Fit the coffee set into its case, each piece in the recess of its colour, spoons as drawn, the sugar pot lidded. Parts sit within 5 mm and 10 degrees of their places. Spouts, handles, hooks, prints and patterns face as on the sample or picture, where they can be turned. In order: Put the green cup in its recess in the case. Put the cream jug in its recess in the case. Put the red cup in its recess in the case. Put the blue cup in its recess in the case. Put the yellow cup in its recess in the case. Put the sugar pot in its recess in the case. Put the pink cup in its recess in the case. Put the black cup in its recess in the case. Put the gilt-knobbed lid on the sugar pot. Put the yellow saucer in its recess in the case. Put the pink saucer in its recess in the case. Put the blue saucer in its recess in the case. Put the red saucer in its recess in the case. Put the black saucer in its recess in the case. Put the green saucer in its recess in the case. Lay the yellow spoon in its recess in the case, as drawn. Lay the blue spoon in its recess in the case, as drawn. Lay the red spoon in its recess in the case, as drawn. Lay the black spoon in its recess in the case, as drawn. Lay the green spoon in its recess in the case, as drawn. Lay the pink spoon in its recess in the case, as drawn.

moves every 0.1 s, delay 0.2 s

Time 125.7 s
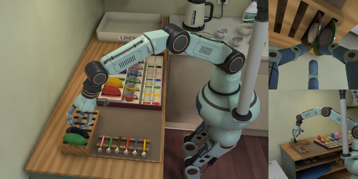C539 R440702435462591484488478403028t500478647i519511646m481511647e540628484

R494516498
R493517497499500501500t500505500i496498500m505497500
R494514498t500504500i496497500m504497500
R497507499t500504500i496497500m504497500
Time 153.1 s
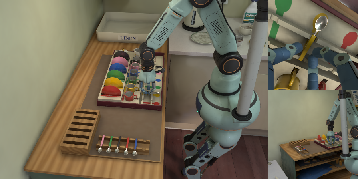C539 R517724515504600501483501401014t500470646i507503647m493503647e569592517

R488496448501526501500
R487500443501529501500
R487501442500531501500
R487501442500531501500
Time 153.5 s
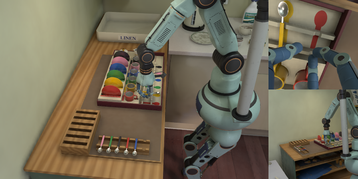C539 R513720496504600501452502412014t500470646i507503647m493503647e567593509

R487500441500530501500
R487500440499531502500
R487500441499531502500
R487500442500530501500
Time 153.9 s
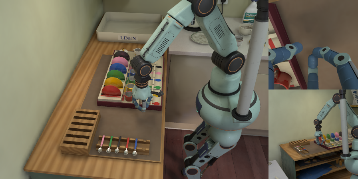C539 R507720470502600501418502443014t500470646i507503647m493503647e563598497

R486500442499530501500
R487501445499529502500
R489501450499526502500
R492504463499520501500
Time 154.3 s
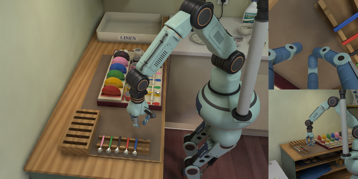C539 R502720445501600500401501485014t500470646i507503647m493503647e558607485

R494508477499513500500
R497510489499506500500
R499510496
R500506500
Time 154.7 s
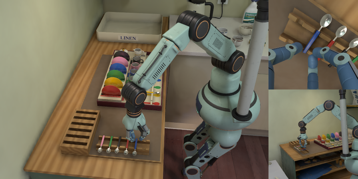C539 R499722430500600500401500511014t500470646i507503647m493503647e555613478

hold
hold
hold
R500506500t500504501i497499500m504499500
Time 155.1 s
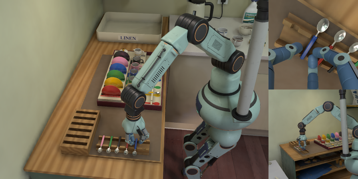C539 R499724430500600500401500511014t500470646i507503647m493503647e555614477

R500511500
R500511500t500505500
R500508500t500506500i497499499m503499499
R500505500t500506500
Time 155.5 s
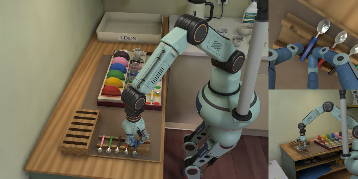C539 R499727430500600500401500511011t500474647i507503648m493503648e554615477

Rt500505500
R500501500t500506500
Rt500502499i496499498m504498498
Rt500505497i492496495m509496495
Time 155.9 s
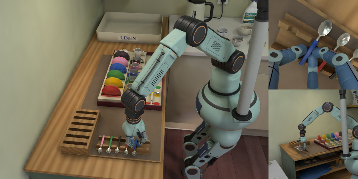C539 R499729430500600499401500511006t500480647i506503647m494503648e553616476

Rt500508496i488494493m513494492
R499499500t500509496i487493492m514493491
R499493500
R500487501
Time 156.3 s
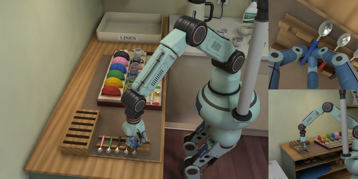C539 R499729430500600500401500511004t500482646i505502647m494502647e553616476

R501479504500499500500
R502475509501497500500
R505481523501492500500
R508492538500486500500
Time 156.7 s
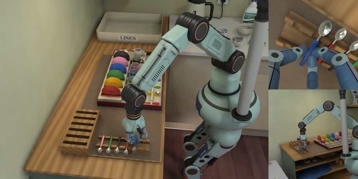C539 R499720432500600500400500509004t500482646i505501647m494502647e556611479

R509497550500481500500
R511499558500478500500
R512500560500478499500
R512500561501477499500
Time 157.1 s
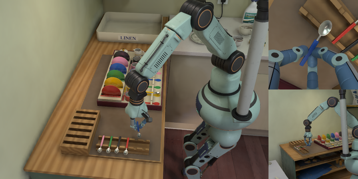C539 R503718452499600499401499483004t500482646i505501647m494502647e561602491

R511500560501477500500
R512500560501477500500
R512500560501478500500
R511500561501478499500
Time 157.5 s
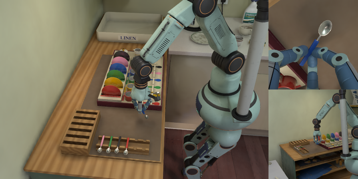C539 R508718479499600499413499450004t500482646i505501647m494502647e566595504

R511500561501477499500
R511500561501476500500
R511500560501477500500
R512500561501477500500
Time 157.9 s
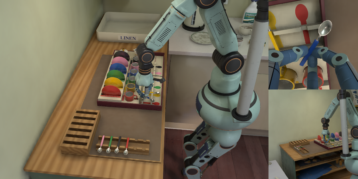C539 R513718505500600499435499424004t500482646i505501647m494501647e571591515

R511500561501477500500
R511500560501478500500
R510500557502479499500
R509501554502480499500
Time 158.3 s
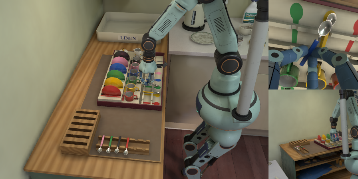C539 R518718532499600498464498407004t500482646i505501647m494501647e575589524

R506506541501484500500
R504510528501489500500
R502513513501495500500
R500514504
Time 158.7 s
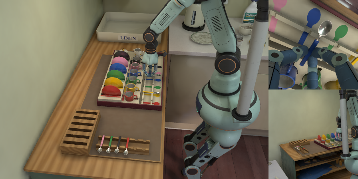C539 R521720550500600499487499401004t500482646i505501647m494501647e573590530

R499509501
hold
hold
hold
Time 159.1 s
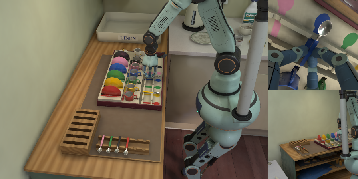C539 R521724551500600500488500401004t500482646i505501647m494501647e571592532

R500501500500500499500
R500503502500500497500
R500504502499501497500
R501505501
R500505500
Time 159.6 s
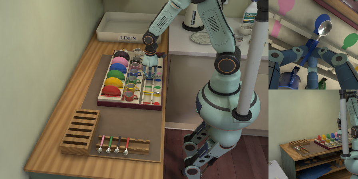C539 R521725551502600500488500401004t500482646i505501647m494501647e569593532

R500504500
R500504500
R500504500
R500503500
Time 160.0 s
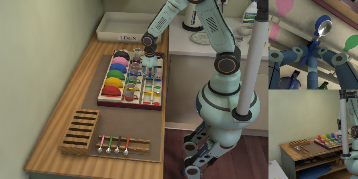C539 R521727551503600499488499401004t500482646i505501647m494501647e568594533

hold
Rm513494492
R500501500
hold
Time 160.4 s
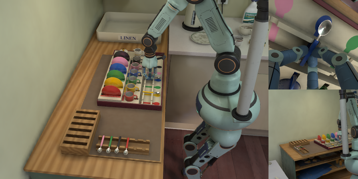C539 R521728551503600499487499401004t500482646i506501647m495501647e567594533

Rt500497499i501502500m499502500
hold
Rt500497499
Rt500496499i499501499m500501499
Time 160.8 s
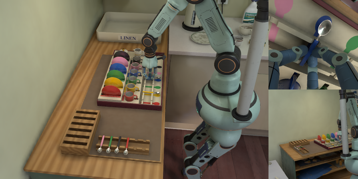C539 R521728552503600499487499401006t500479646i506502647m494502647e567594533

Rt500495500m500501500
Rt500493501i498501499
Ri498500498
hold
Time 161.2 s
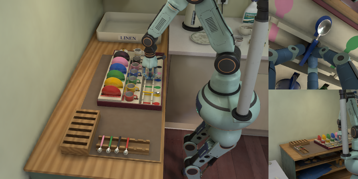C539 R522728552503600499487499401010t500474645i506502646m494502646e567594533

Ri497500498
hold
Ri497500499
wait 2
R500499499
R500497498
R499493498m501500500
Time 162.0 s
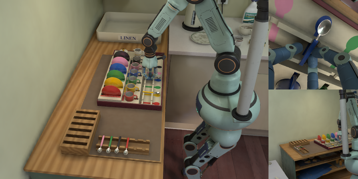C539 R522728551503600499487499401013t500471646i507502645m494502646e567594533

R498487495500501500500t500499501
R496476484500506500500
R493469471501511500500
R488475457501516500500
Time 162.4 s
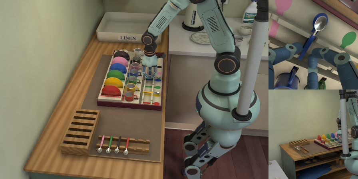C539 R521722548503600499484499401014t500470647i506502645m493503647e571591530

R485486447500520500500
R484495442500522500500
R484499441500522500500
R483500441500522501500
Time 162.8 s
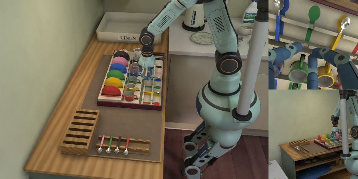C539 R515714526503600500457501410014t500470647i506502645m493503647e574589521

R484500440499522501500
R484501440499522500500
R483501440499523500500
R483501439500523501500
